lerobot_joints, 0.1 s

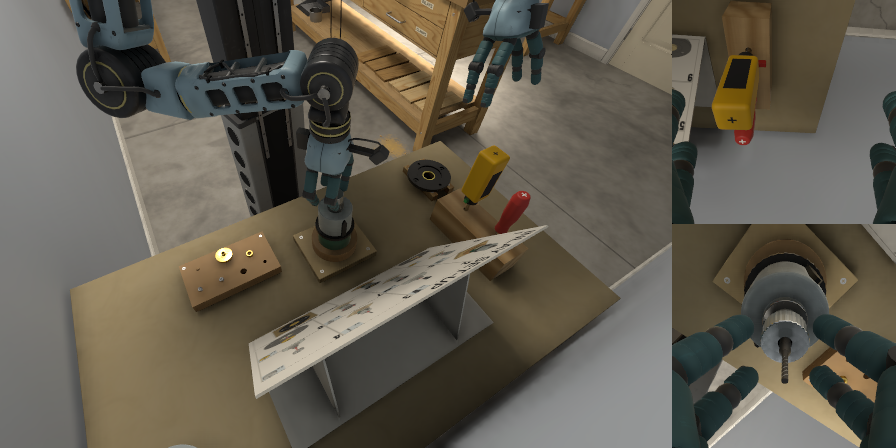R joints -2 21 -32 117 17 -103 99, 328 -137 996, 0 1 -100, 49 -87 -1, 34, tips 18 -25 131, 19 25 131, -19 25 131, -19 -25 131. L joints 55 60 -74 128 53 -79 -31, 426 184 1122, 30 -5 -95, 15 99 0, 112, tips 19 66 131, 19 -66 131, -19 -66 131, -19 66 131. Torso joints 945. Base. Camera 631 -408 1442, -43 42 -80, 67 74 2
{"right_j1.pos": -2.0, "right_j2.pos": 21.0, "right_j3.pos": -32.1, "right_j4.pos": 117.4, "right_j5.pos": 17.4, "right_j6.pos": -103.4, "right_j7.pos": 99.5, "right_grip.pos": 30, "right_thumb_x.pos": 18.5, "right_thumb_y.pos": -25.2, "right_thumb_z.pos": 131.2, "right_index_x.pos": 18.6, "right_index_y.pos": 24.8, "right_index_z.pos": 130.6, "right_middle_x.pos": -18.6, "right_middle_y.pos": 24.6, "right_middle_z.pos": 130.9, "right_ring_x.pos": -18.6, "right_ring_y.pos": -25.1, "right_ring_z.pos": 130.9, "left_j1.pos": 55.4, "left_j2.pos": 59.9, "left_j3.pos": -73.8, "left_j4.pos": 127.7, "left_j5.pos": 52.9, "left_j6.pos": -79.4, "left_j7.pos": -31.4, "left_grip.pos": 100, "left_thumb_x.pos": 18.6, "left_thumb_y.pos": 66.1, "left_thumb_z.pos": 131.1, "left_index_x.pos": 18.6, "left_index_y.pos": -66.1, "left_index_z.pos": 131.0, "left_middle_x.pos": -18.6, "left_middle_y.pos": -66.1, "left_middle_z.pos": 131.0, "left_ring_x.pos": -18.6, "left_ring_y.pos": 66.1, "left_ring_z.pos": 131.0, "t1.pos": 945.2, "forward.pos": 0.0, "left.pos": 0.0, "turn_left.pos": 0.0}

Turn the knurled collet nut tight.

{"right_j1.pos": -3.1, "right_j2.pos": 21.7, "right_j3.pos": -31.7, "right_j4.pos": 118.7, "right_j5.pos": 17.4, "right_j6.pos": -103.5, "right_j7.pos": 99.6, "right_grip.pos": 30, "right_thumb_x.pos": 18.4, "right_thumb_y.pos": -25.0, "right_thumb_z.pos": 131.1, "right_index_x.pos": 18.6, "right_index_y.pos": 25.1, "right_index_z.pos": 130.6, "right_middle_x.pos": -18.6, "right_middle_y.pos": 24.5, "right_middle_z.pos": 130.8, "right_ring_x.pos": -18.6, "right_ring_y.pos": -25.7, "right_ring_z.pos": 130.7, "left_j1.pos": 55.4, "left_j2.pos": 59.9, "left_j3.pos": -73.8, "left_j4.pos": 127.7, "left_j5.pos": 52.9, "left_j6.pos": -79.4, "left_j7.pos": -31.5, "left_grip.pos": 100, "left_thumb_x.pos": 18.6, "left_thumb_y.pos": 66.1, "left_thumb_z.pos": 131.0, "left_index_x.pos": 18.6, "left_index_y.pos": -66.2, "left_index_z.pos": 131.0, "left_middle_x.pos": -18.6, "left_middle_y.pos": -66.2, "left_middle_z.pos": 131.0, "left_ring_x.pos": -18.6, "left_ring_y.pos": 66.2, "left_ring_z.pos": 131.0, "t1.pos": 945.2, "forward.pos": 0.0, "left.pos": 0.0, "turn_left.pos": 0.0}
